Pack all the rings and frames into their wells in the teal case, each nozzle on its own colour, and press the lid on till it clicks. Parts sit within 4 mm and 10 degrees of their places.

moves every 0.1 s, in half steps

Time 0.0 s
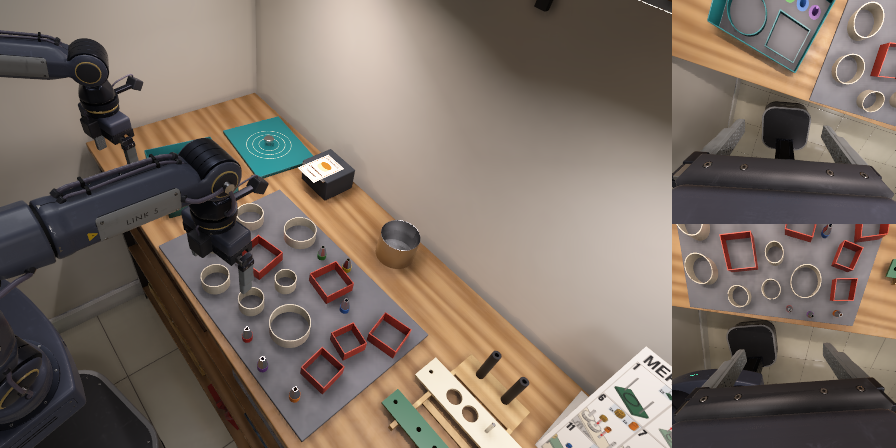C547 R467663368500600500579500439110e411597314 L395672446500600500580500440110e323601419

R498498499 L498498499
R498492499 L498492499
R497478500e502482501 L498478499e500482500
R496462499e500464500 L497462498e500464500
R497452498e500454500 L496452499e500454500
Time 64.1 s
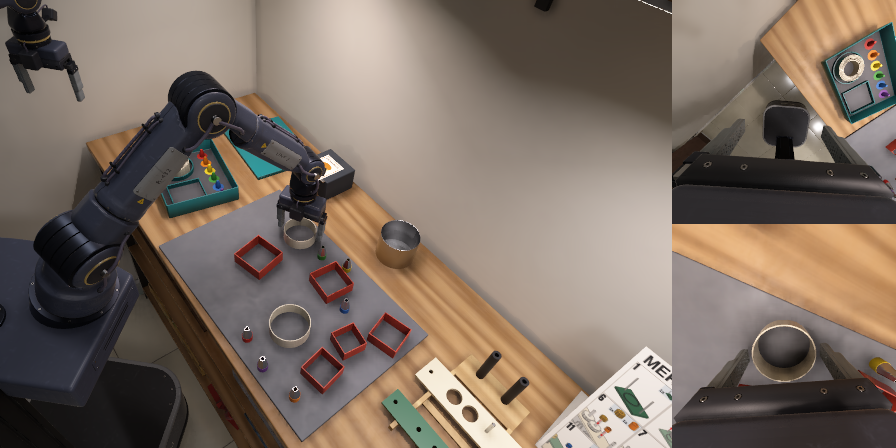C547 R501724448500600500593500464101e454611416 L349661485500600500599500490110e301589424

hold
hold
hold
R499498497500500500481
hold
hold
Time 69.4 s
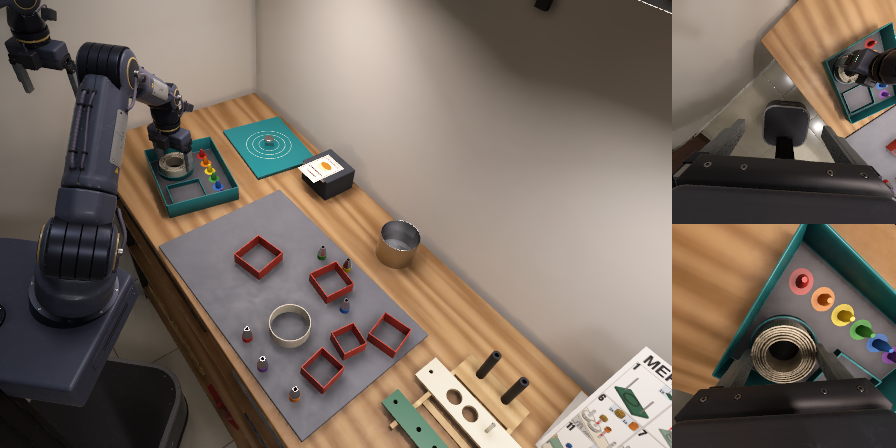C547 R405726506500600500593500464086e404617445 L349661485500600500599500490110e301590424

hold
R499498497502500501522
hold
R499498497500500500500
hold
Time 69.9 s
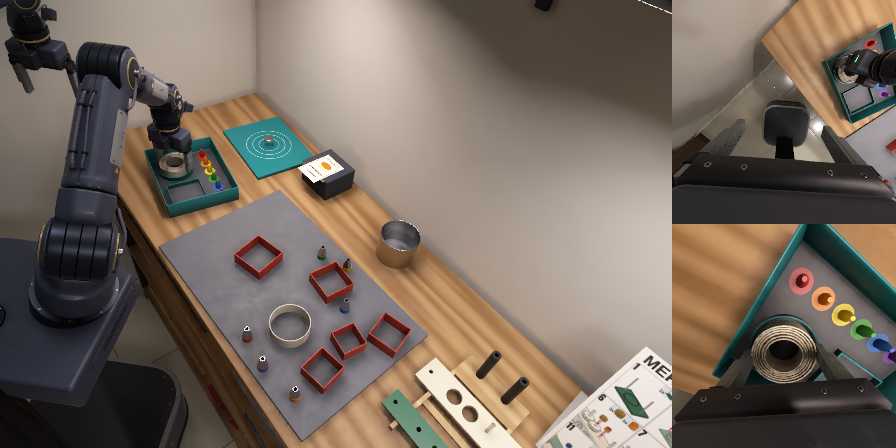C547 R405726505500600500593501464086e404616445 L349661485500600500599500490110e301590424

hold
hold
hold
hold
hold
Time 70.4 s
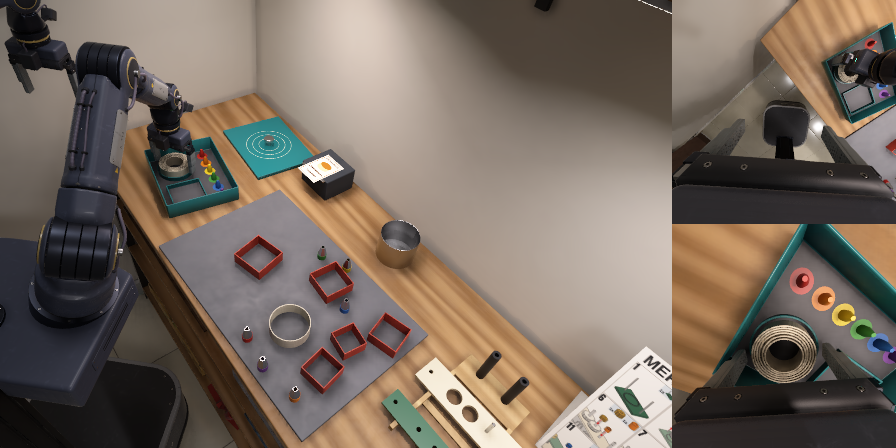C547 R405726505500600500593500464108e404616445 L349661485500600500599500490110e301590424

hold
R500496500
R501482498
R501466498
R503446495
R508434488
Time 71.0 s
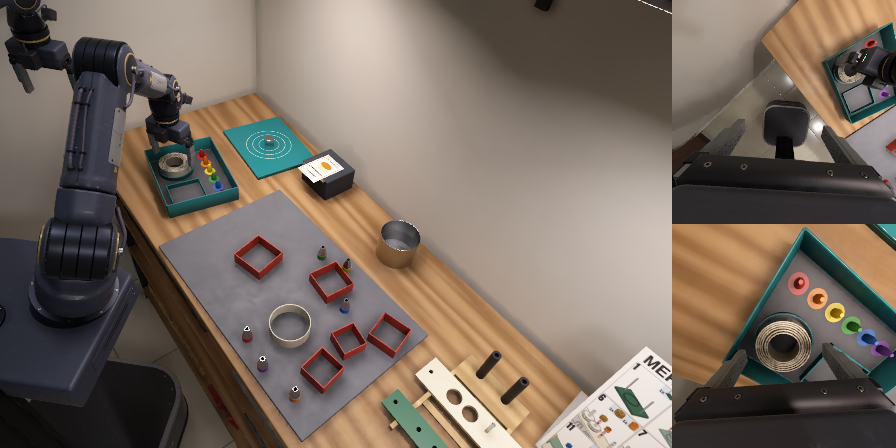C547 R405717505500600501593501464108e404613442 L349661485500600500599500490110e301590424

R523440464500502500500
R543452441
R559470421500504500500e527448446
R565484413500506500500
R567494408498506499500
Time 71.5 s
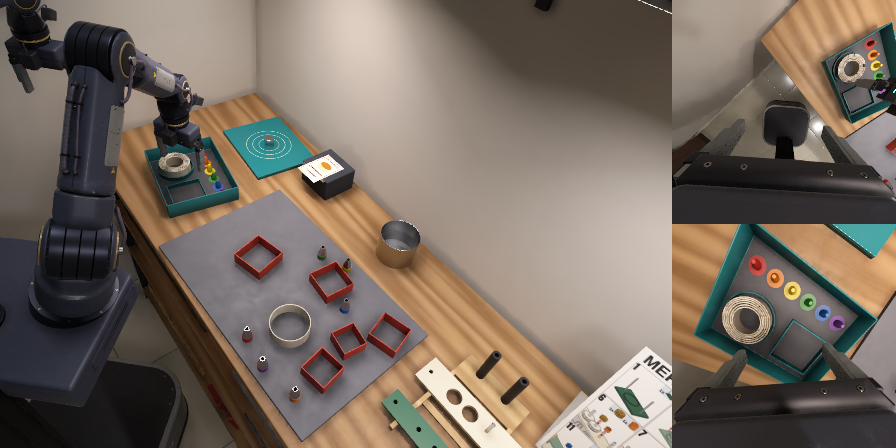C547 R418709488500600501592501461108e410600429 L349661485500600500599500490110e301589424

R571498405498506499500
R568498406500506500500
R567498408500506500500
R568498406498506499500
R568498406498506499500
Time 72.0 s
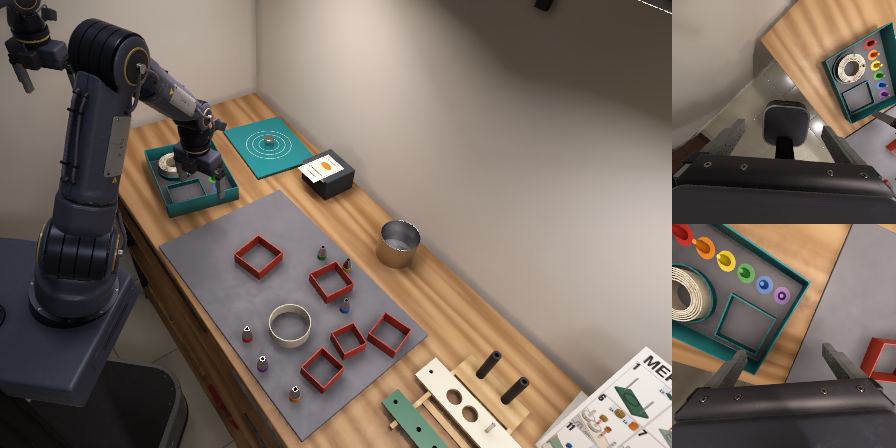C547 R436709463500600501590501456108e421592414 L349661485500600500599500490110e301589424

R567498408500506500500
R568500406500506500500
R567500408
R567498408498504499500
R567498408498506499500
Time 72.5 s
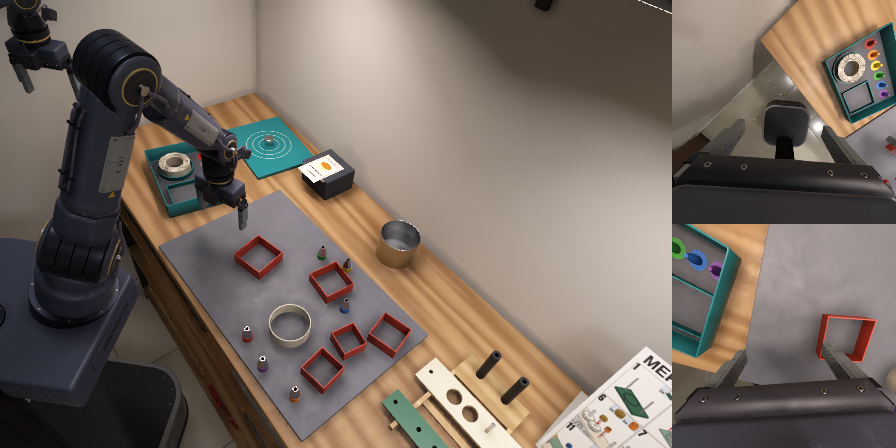C547 R454709439499600501588501452108e430588398 L349661485500600500599500490110e301589424

R568498406499508497500
R566498410
R567498408500506500500
R570500407500506500500
R567500408498506499500
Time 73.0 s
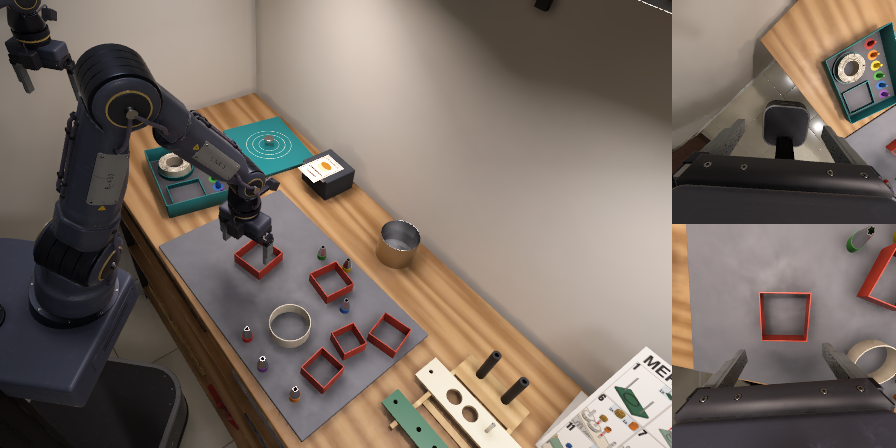C547 R472709415500600501585501447108e435587386 L349661485500600500599500490110e301589424

R568498406498506499500
R567498408500506500500
R568498406501506498500
R567500408498506499500
R563504412498504499500
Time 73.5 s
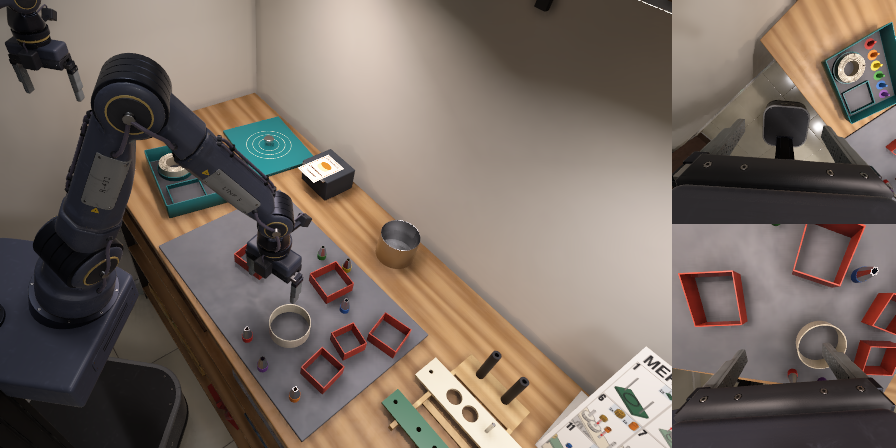C547 R490709390500600500582501443108e439589385 L349661485500600500599500490110e301589424

R557512421500504500500
R546520435
R533526453
R515524476
R506520487
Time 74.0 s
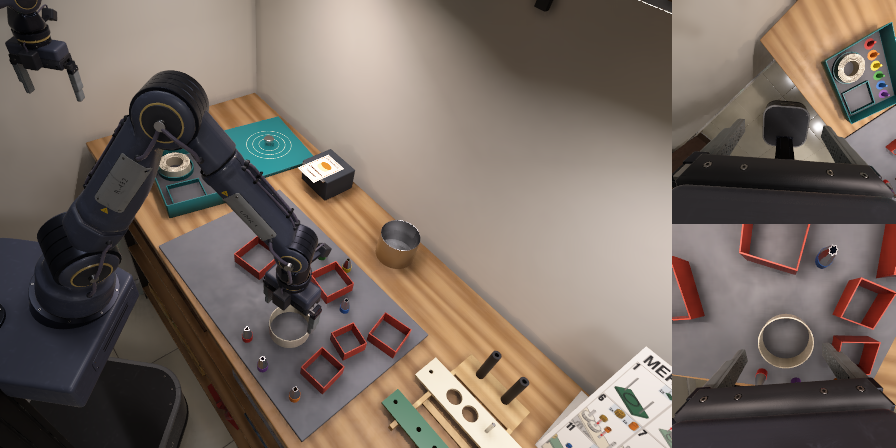C547 R499715378499600501581501442108e450596389 L349661485500600500599500490110e301590424

R500514496
R498508499
R498504499
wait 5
R496498498
hold
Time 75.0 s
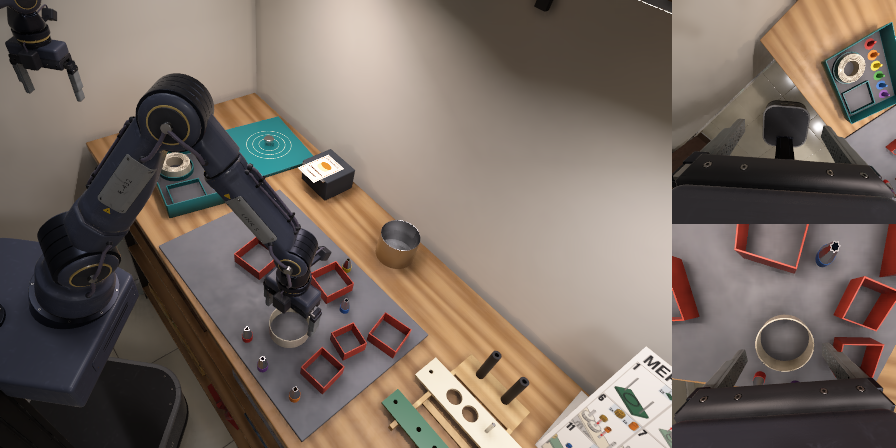C547 R499717378500600501581501442108e451597389 L349661485500600500599500490110e301589424

hold
hold
R497510497
R498522495498500499500
R499530497
R498530499
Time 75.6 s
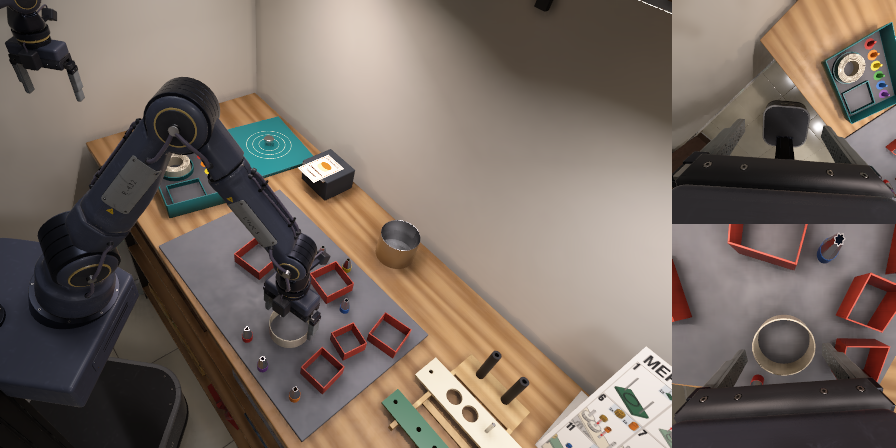C547 R499721378500600500581500442108e454599391 L349661485500600500599500490110e301589424

R498524499
R497514497
R498506499
hold
hold
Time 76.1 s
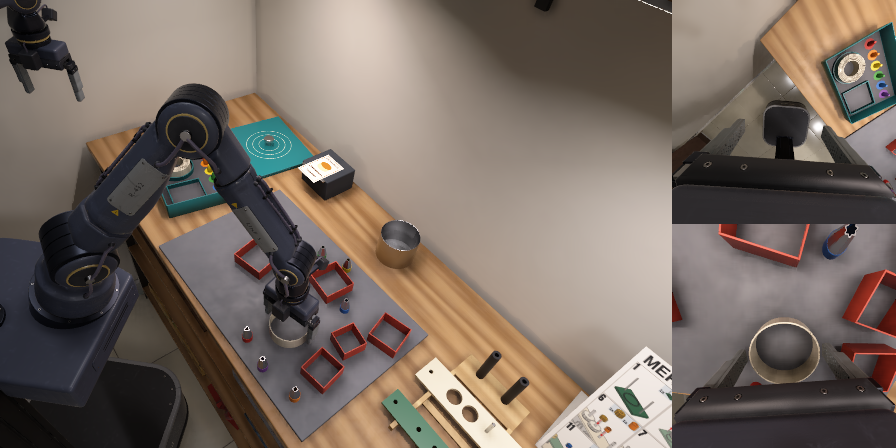C547 R499725378500600500581500442108e457601392 L349661485500600500599500490110e301589424

hold
R499498497501500498481
hold
hold
hold
hold
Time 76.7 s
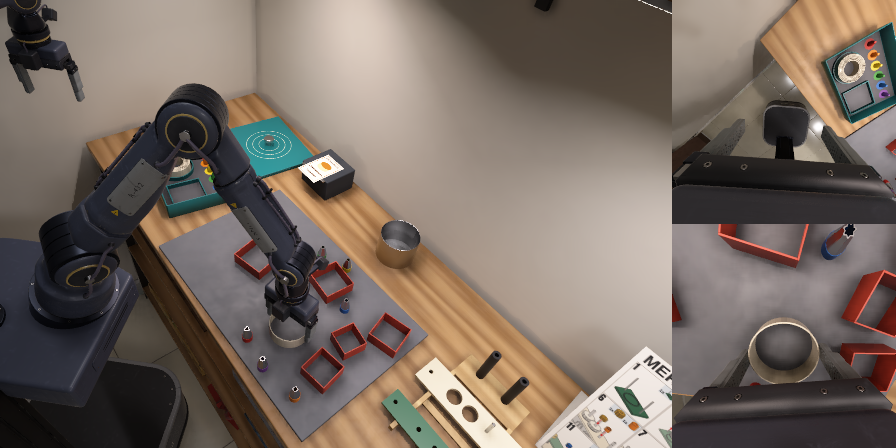C547 R499725377501600500581499442094e456601391 L349661485500600500599500490110e301589424

hold
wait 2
R496490498
R496476498
R498454499
R498434499
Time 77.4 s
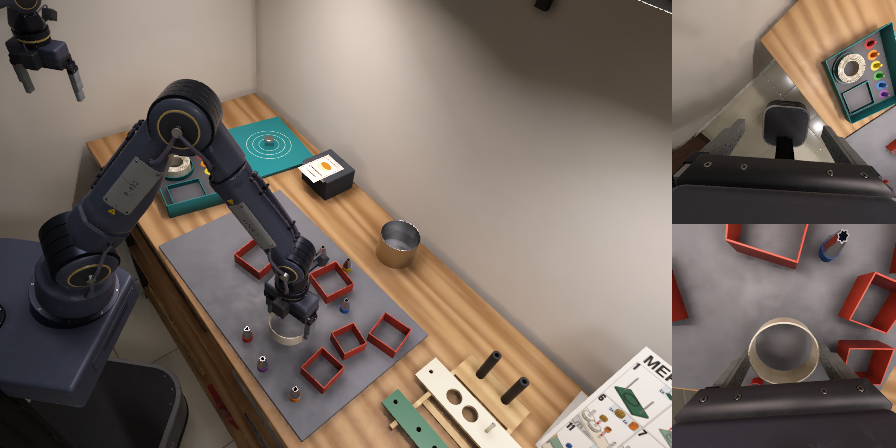C547 R499720378501600500581499442093e453599390 L349661485500600500599500490110e301589424

R494426508
R485432524
R473448549499498502500
R462466577499496502500
R454482593500496500500
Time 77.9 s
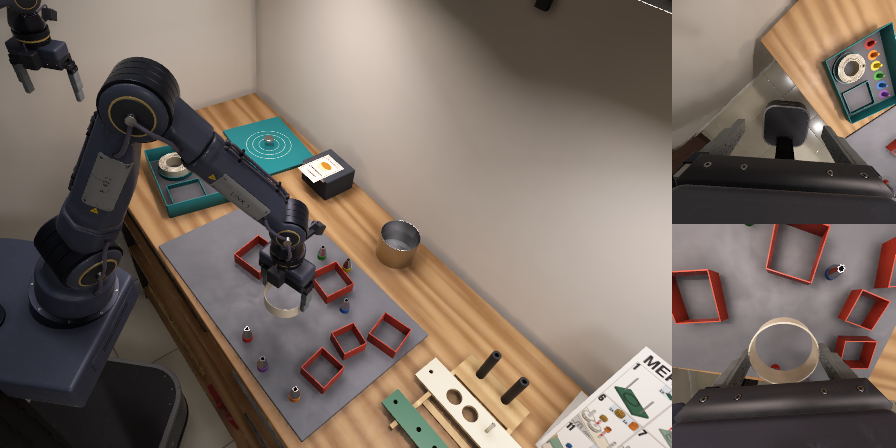C547 R494705388500600500582500443093e440590385 L349661485500600500599500490110e301590425

R449490600500494500500
R447496595502494501500
R445498594502496501500
R443498595500496500500
R439498593500494500500e487498527
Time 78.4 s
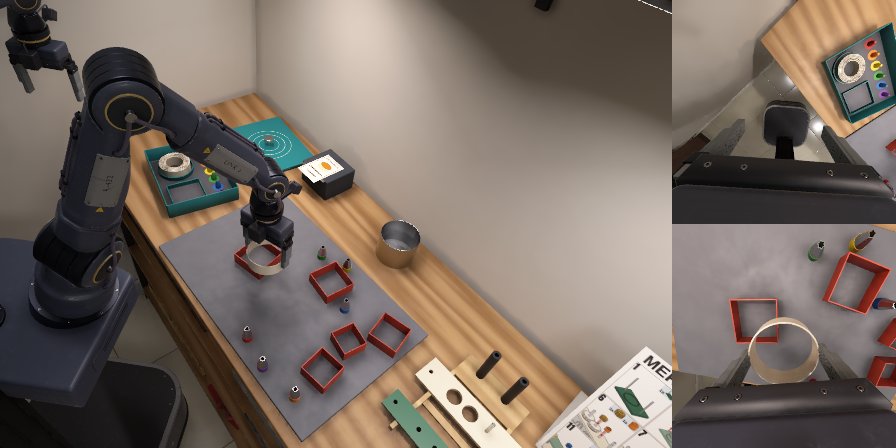C547 R481704414500600499584499446093e436588386 L349661485500600500599500490110e301589424

R435498593502494501500
R432498590502494501500
R433498583
R429498586500494500500
R428498583500494500500
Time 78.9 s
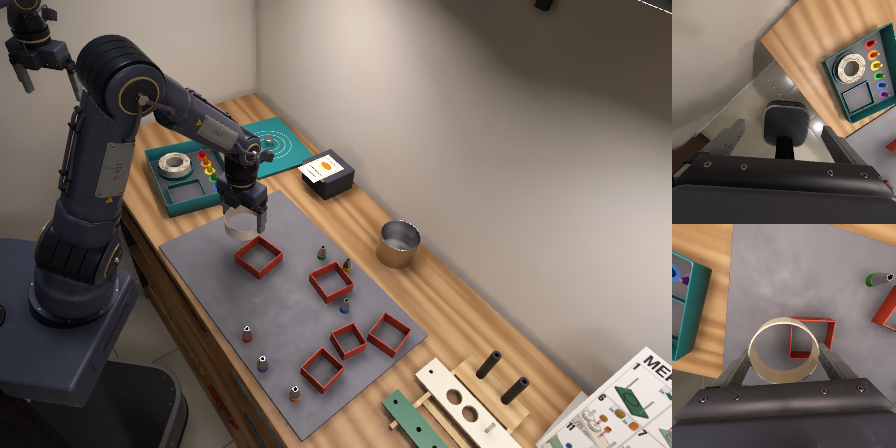C547 R464704438500600499587499451093e432588395 L349661485500600500599500490110e301589424

R426498583502494501500
R424498582502494501500
R424498582502494501500
R423498581500494500500
R423498581500494500500
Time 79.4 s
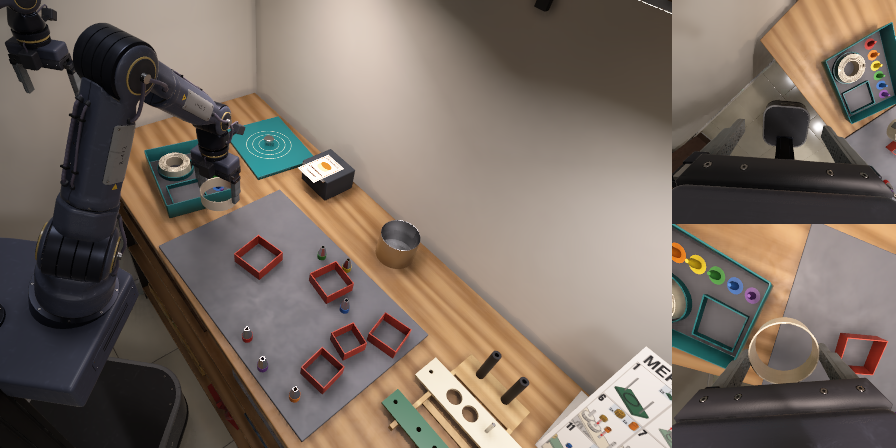C547 R445704460500600499590500455093e426590408 L349661485500600500599500490110e301589424

R424498579
R423498581502496501500
R425498580502494501500
R425498580502494501500
R423500581502494501500
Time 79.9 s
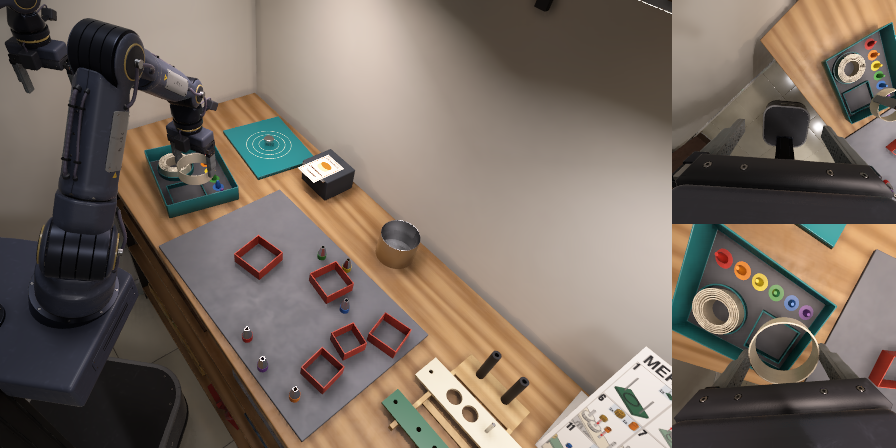C547 R425704482500600500591500460093e416595422 L349661485500600500599500490110e301589424

R425500580500494500500
R426504578500494500500e450540556
R434510571
R444518558503496499500
R461526541
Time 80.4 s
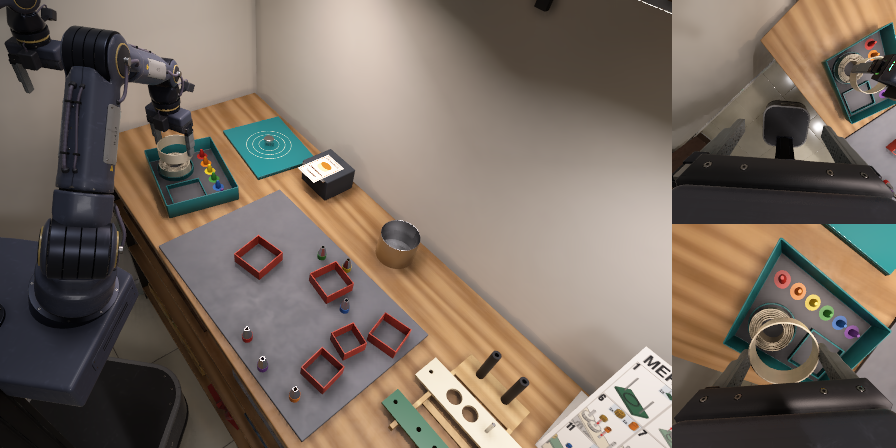C547 R408707502501600499593499464093e405605436 L349661485500600500599500490110e301589424

R476528524
R489526510
R497518503
R500512500
R501504498
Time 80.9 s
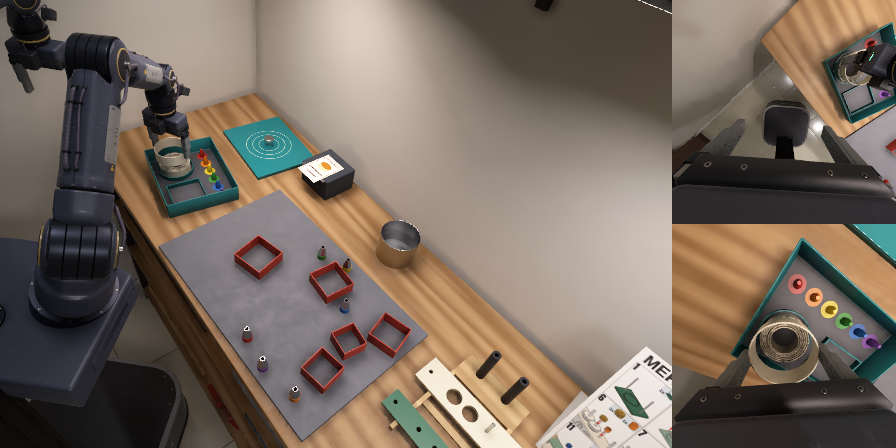C547 R404713505501600500593499464093e403610440 L349661485500600500599500490110e301589424

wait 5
R501498498
hold
hold
R501500498
hold
hold
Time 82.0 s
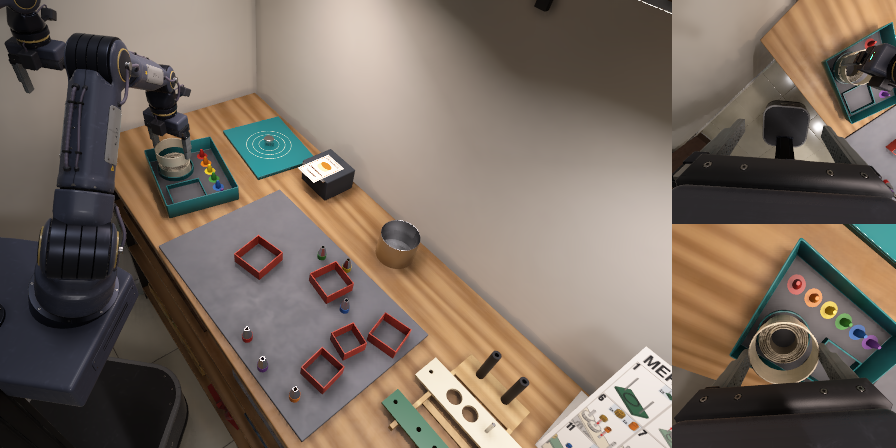C547 R405713505501600500593499464093e403610440 L349661485500600500599500490110e301589424

R499510497
R499524497
R499534497
R501536498
R501536498
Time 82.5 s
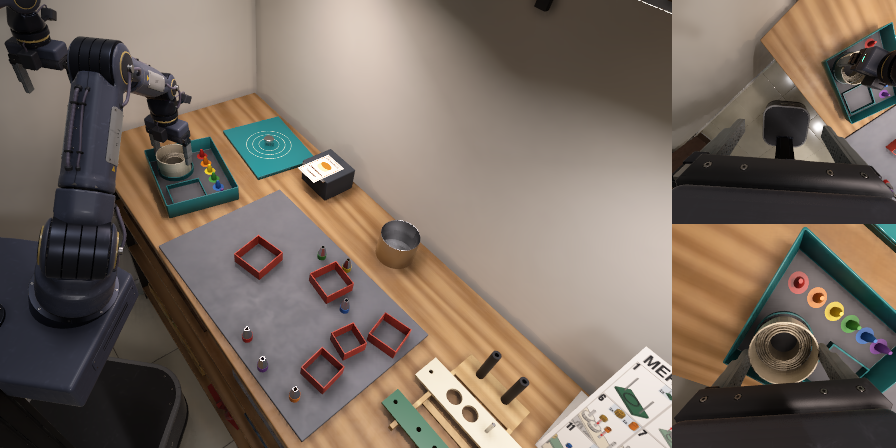C547 R405720505501600500593499464093e403613442 L349661485500600500599500490110e301589424

R501534498
R501526498
R500518500
hold
hold
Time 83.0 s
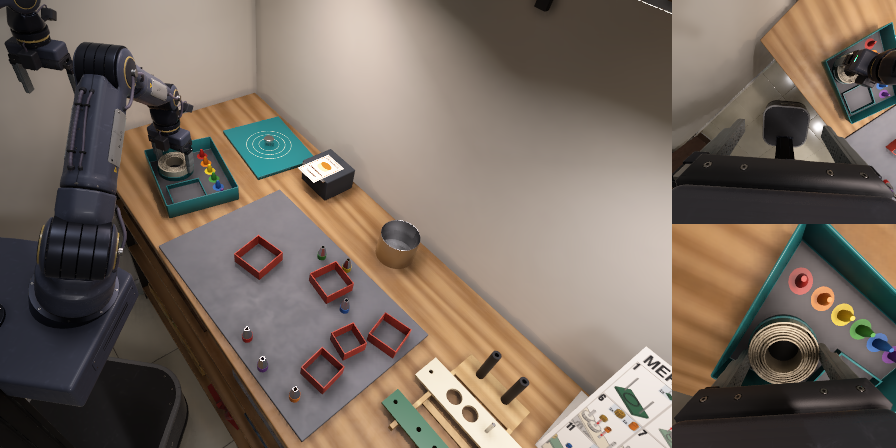C547 R405726505501600500593499464093e403617445 L349661485500600500599500490110e301589424

hold
R499498497500500500514
R499498497500500500508
hold
hold
hold
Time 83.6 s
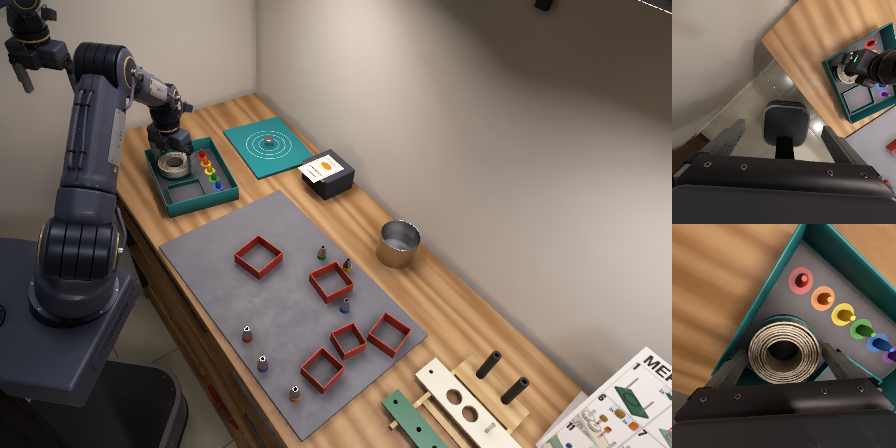C547 R405726505501600500593499464101e403616445 L349661485500600500599500490110e301589424

hold
R501496498
R501484498
R501468498
R502448496
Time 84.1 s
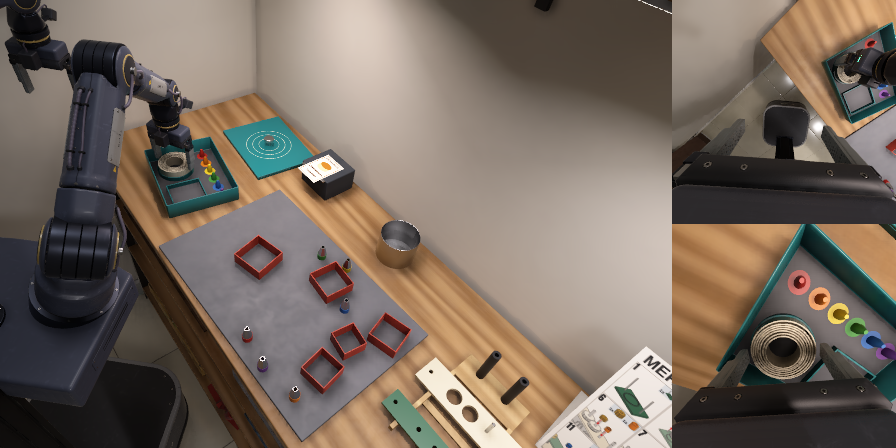C547 R405722505501600500593499464101e403615444 L349661485500600500599500490110e301589424

R505436489
R522438473500502500500
R543450454500506500500
R563468436500508500500
R571482423500510500500
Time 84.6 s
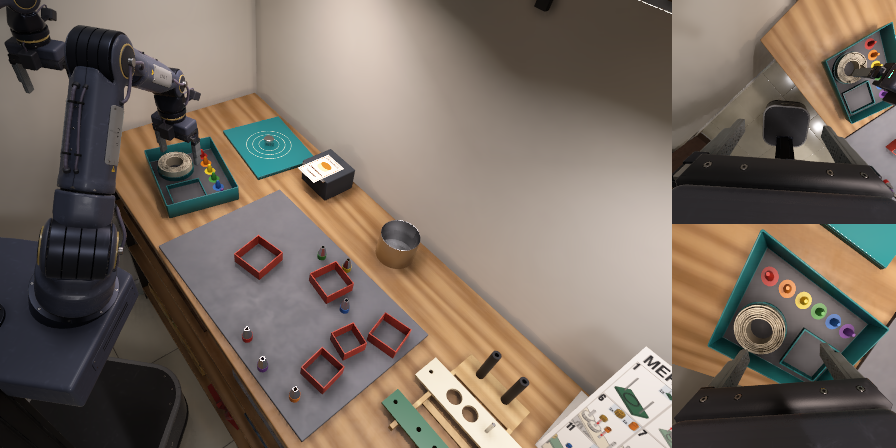C547 R415709495501600501592500460101e408604434 L349661485500600500599500490110e301589424

R576492418500512500500
R578496417497512501500
R578498417497512501500
R576500418500512500500
R575500420500512500500
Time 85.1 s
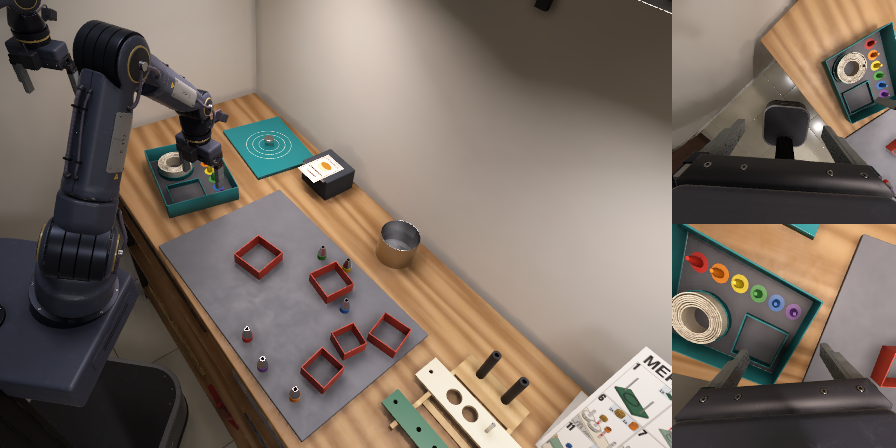C547 R435709473500600500587500450101e419595421 L349661485500600500599500490110e301589424

R576498416498514499500
R576498418498514499500
R575498420500512500500
R578498417500512500500
R576498418500512500500
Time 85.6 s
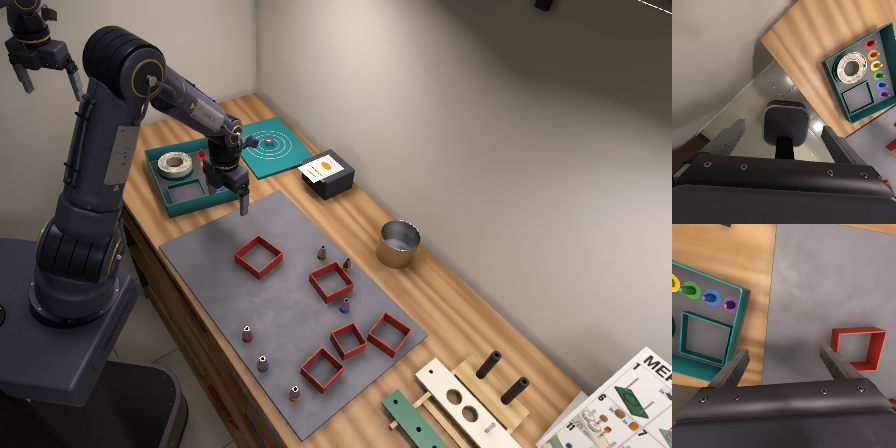C547 R455709452500600500580500441101e429591408 L349661485500600500599500490110e301590424

R575498420501512498500
R575498420498512499500
R576498418498512499500
R575500420500512500500
R576498418500512500500
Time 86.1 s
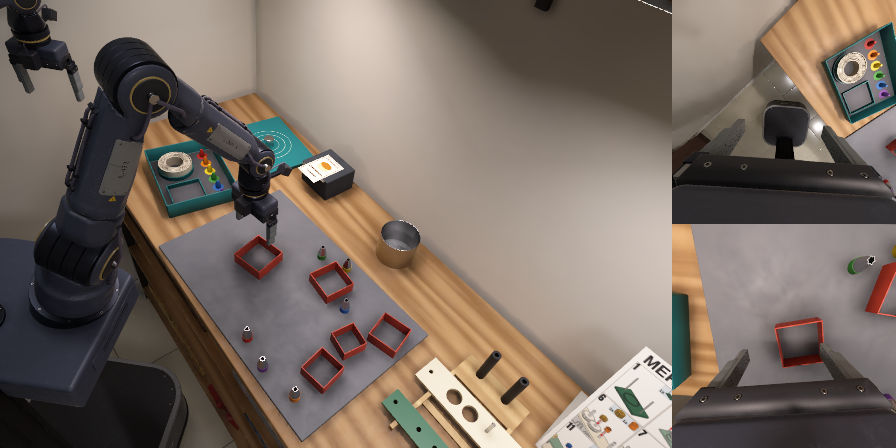C547 R475709431499600500573500432101e436590398 L349661485500600500599500490110e301590424

R576498418500512500500
R576498418500512500500
R574498417499512497500
R576498418499512497500
R575498420500514500500
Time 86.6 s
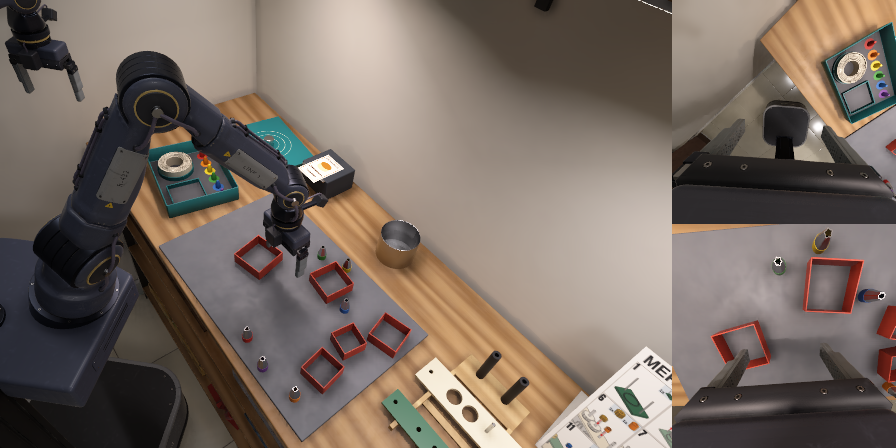C547 R495709410500600500566500425101e443593394 L349661485500600500599500490110e301590424

R576500418500514500500
R576498418500512500500
R576498418500512500500
R576498418500512500500
R573500419499512497500
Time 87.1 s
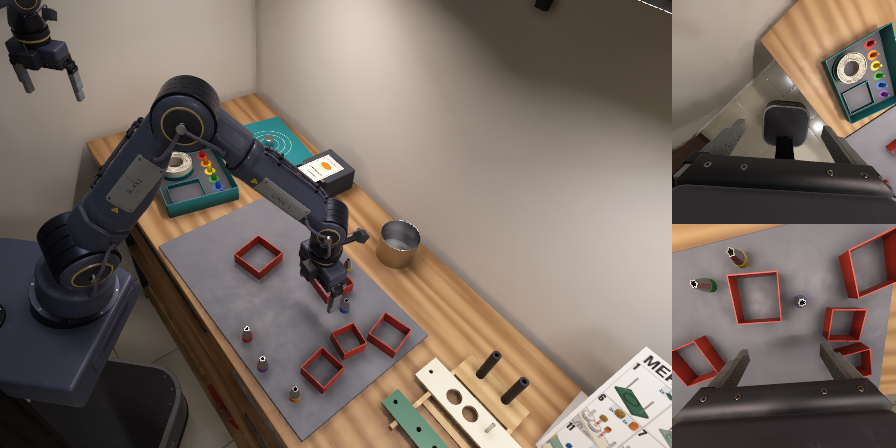C547 R515709389499600500556501417101e454600394 L349661485500600500599500490110e301590424

R573500419499512497500
R568506426500510500500
R562512432500508500500
R547520447
R530524463
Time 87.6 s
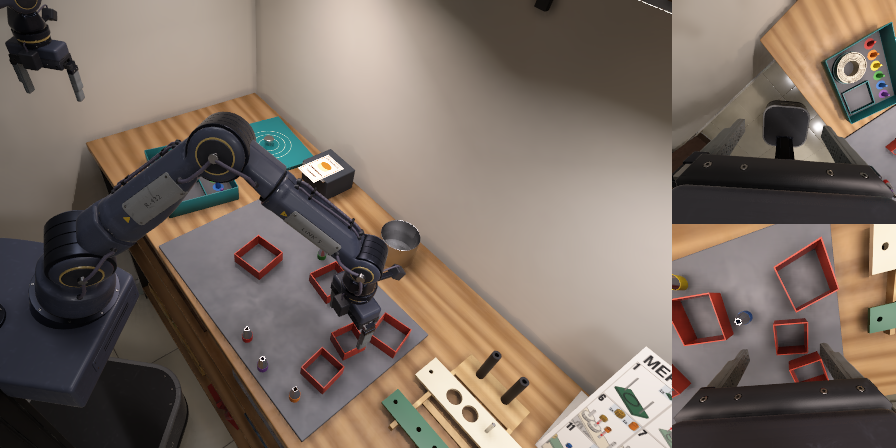C547 R531712372499600500551501414101e467611390 L349661485500600500599500490110e301590424

R516524479
R507518490501502498500
R502512496
R498508499
R498504499
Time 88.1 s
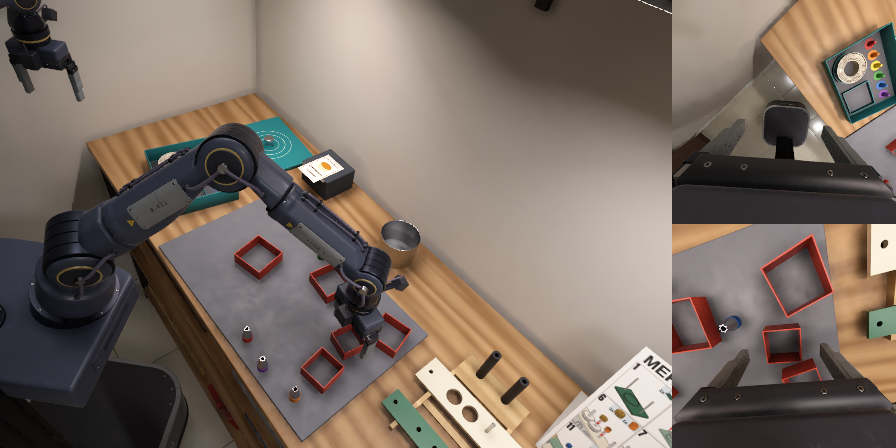C547 R533717370500600500550500413101e470615389 L349661485500600500599500490110e301590424

hold
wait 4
R496498500
hold
hold
hold
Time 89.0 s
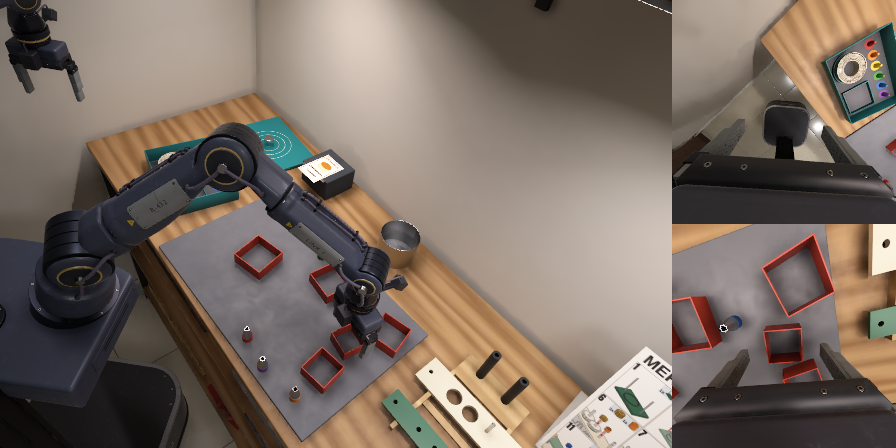C547 R533717370500600500550500413101e470615390 L349661485500600500599500490110e301590424

R496508498498500499472e502506510
R494520499e506512511
R496528500
R499530497
R499522497
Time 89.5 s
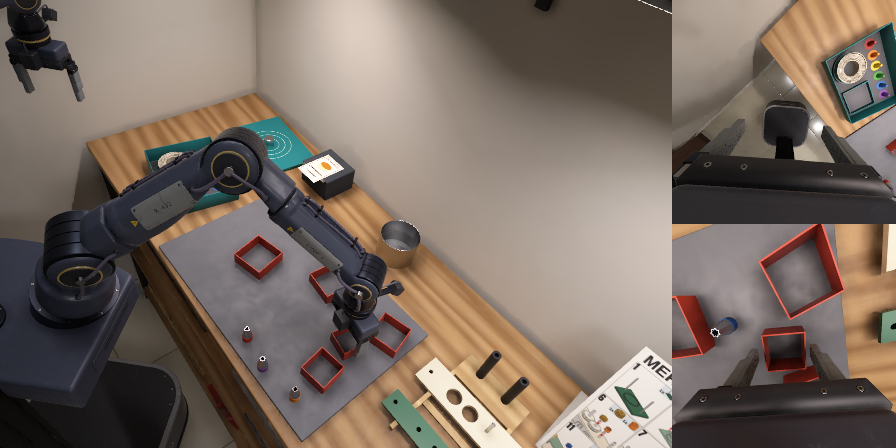C547 R532723370500600499550500413073e472618391 L349661485500600500599500490110e301590424

R496514498
hold
R498500499
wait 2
R496498498500500500481
hold
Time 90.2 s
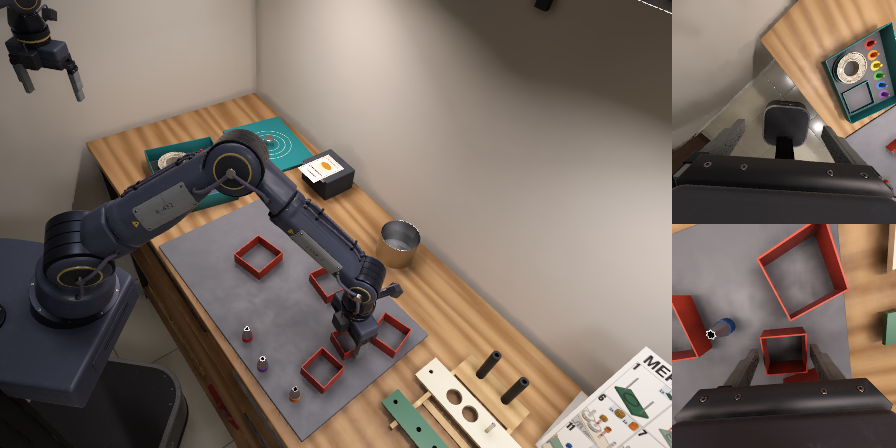C547 R532724370500600499550499413073e472619391 L349661485500600500599500490110e301590424

hold
hold
hold
hold
R499496497
R499484497
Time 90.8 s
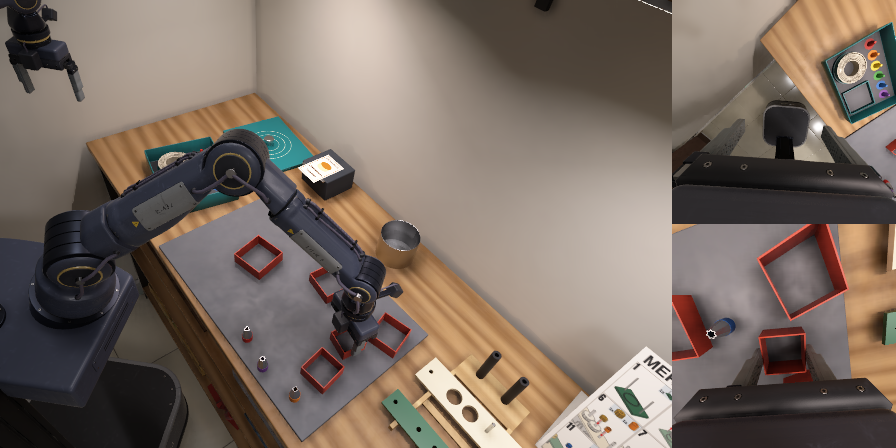C547 R532724370500600499550499413058e472619391 L349661485500600500599500490110e301590424

R499468497
R498444499
R496428500
R483428512
R468438527
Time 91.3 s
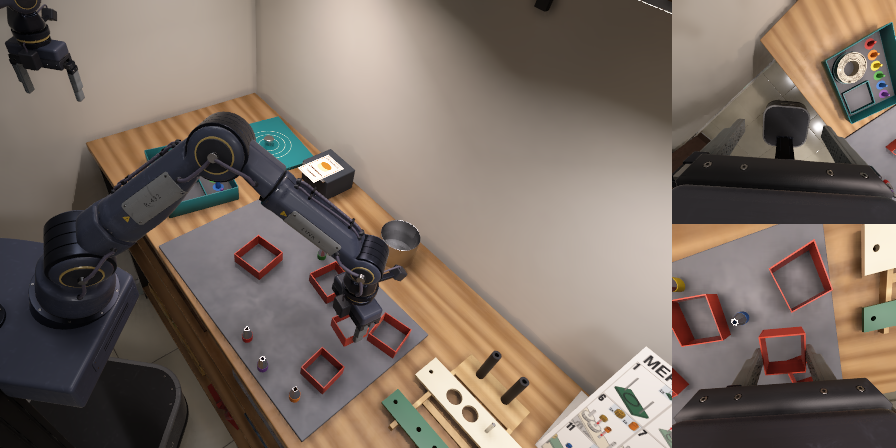C547 R530709372500600499550499413058e466611391 L349661485500600500599500490110e301590424

R448456546
R429470562
R421486571
R419494575
R418498577
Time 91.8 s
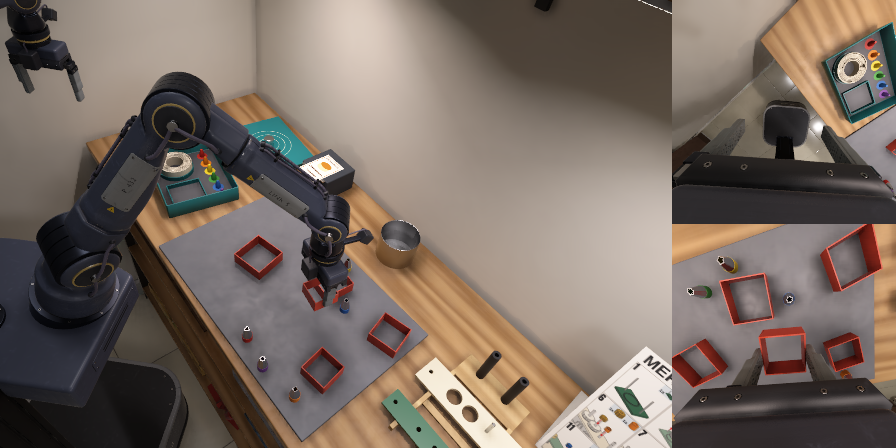C547 R512704390500600499550499413058e452598392 L349661485500600500599500490110e301590424

R418498572
R418498572
R417498574
R419496575
R419498575
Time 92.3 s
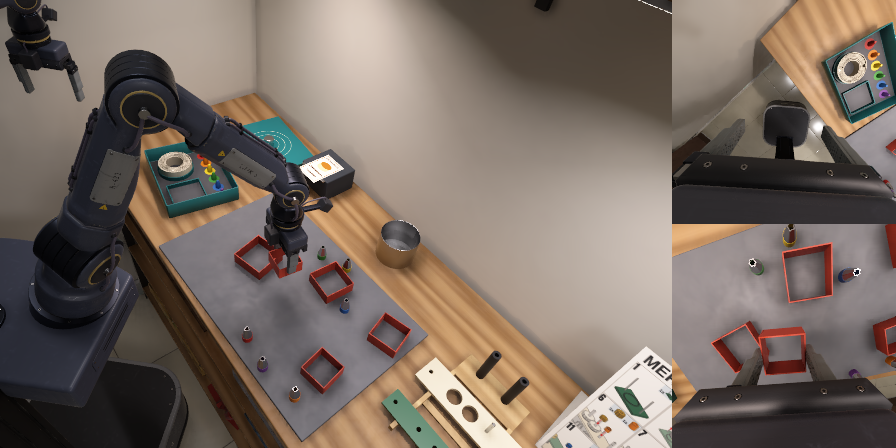C547 R491704410500600499550499413058e440591390 L349661485500600500599500490110e301590424

R417498574
R417498574
R417496574
R420498573502502501500e478494519
R419498575
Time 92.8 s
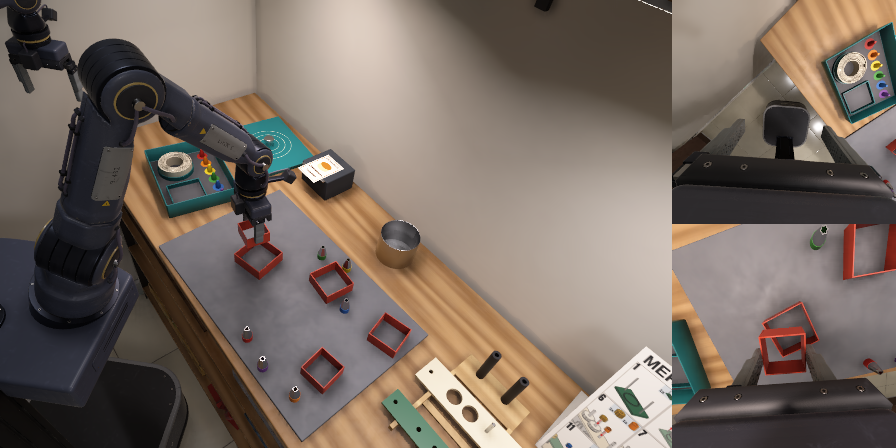C547 R471704430500600500549500413058e434588391 L349661485500600500599500490110e301590424

R416498576
R417498574500500500500
R417498574
R419498575
R417498574
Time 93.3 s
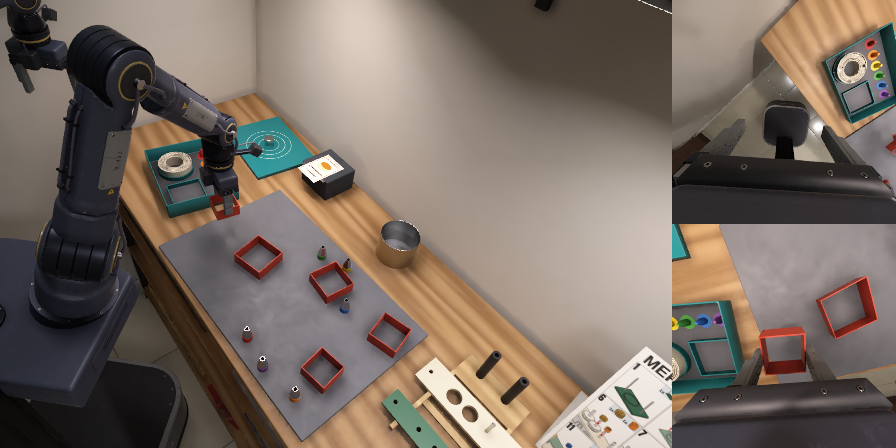C547 R449704450500600499549499413058e427588400 L349661485500600500599500490110e301590424

R417498574
R420498573
R419500575
R421502571
R425508567
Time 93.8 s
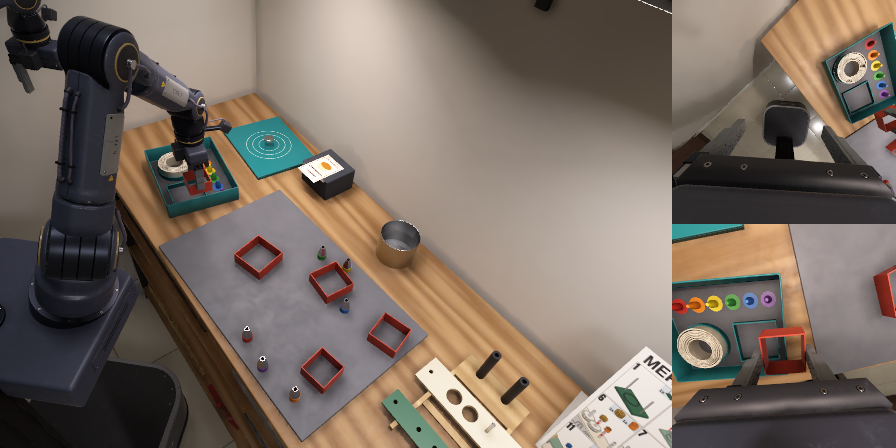C547 R429705470500600499549499413058e418591414 L349661485500600500599500490110e301590424

R435514560
R451522543
R467528529
R483526514
R493520506
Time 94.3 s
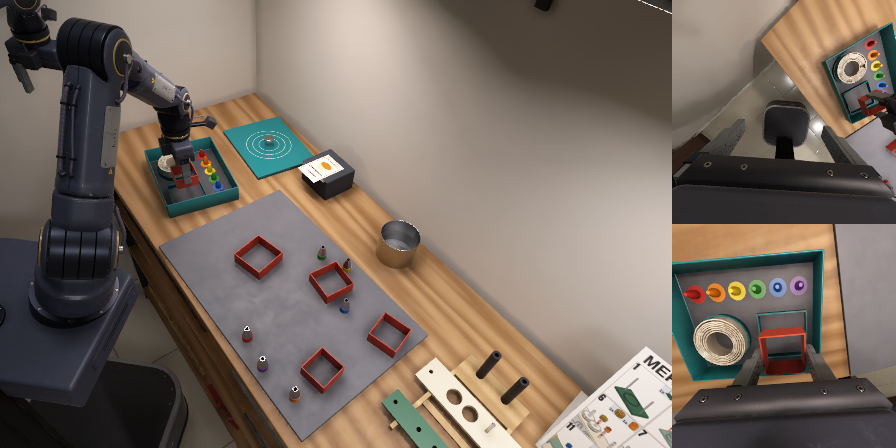C547 R419711479500600499549499413058e411596424 L349661485500600500599500490110e301590424

R498514499
R499508497
R499504497500502500500
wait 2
R501498498
hold
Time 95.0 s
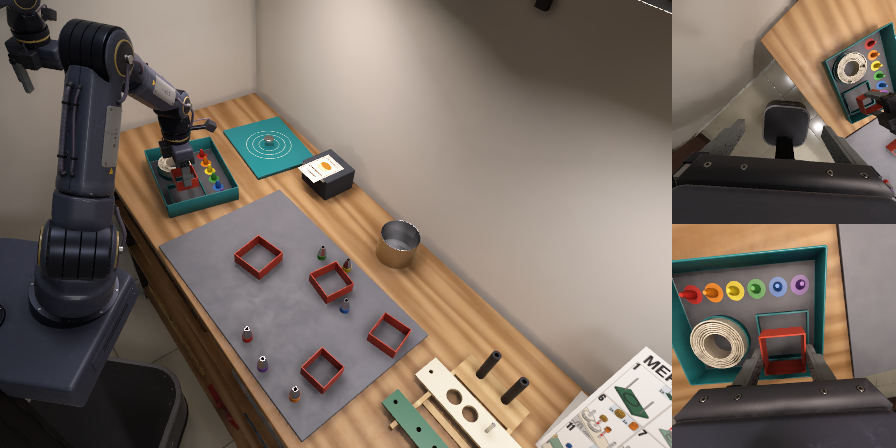C547 R419713479500600499549500413058e411597426 L349661485500600500599500490110e301590424

hold
hold
R502498496
hold
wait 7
R498512499501500498500
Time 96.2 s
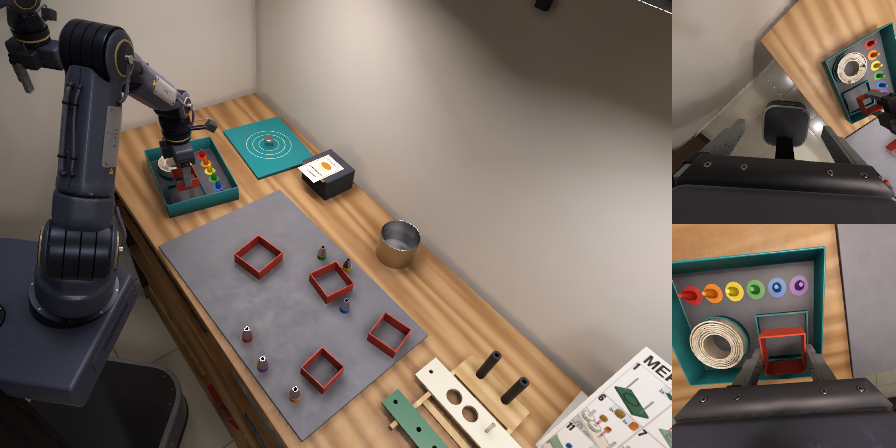C547 R419713479500600499549500413058e411597426 L349661485500600500599500490110e301590424

R496524498
R496534498
R498534499
R499536497
R499534497
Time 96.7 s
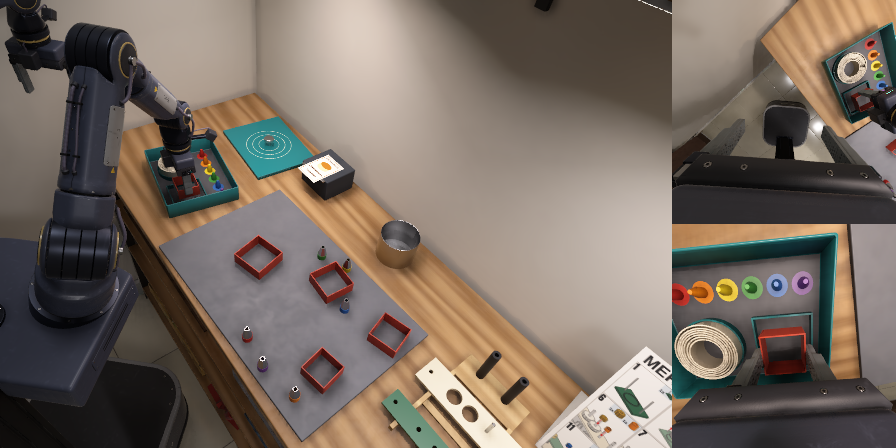C547 R419721479501600500549499413058e410601431 L349661485500600500599500490110e301590424

R499528497
R499518497
hold
hold
hold
R500500500500500500521
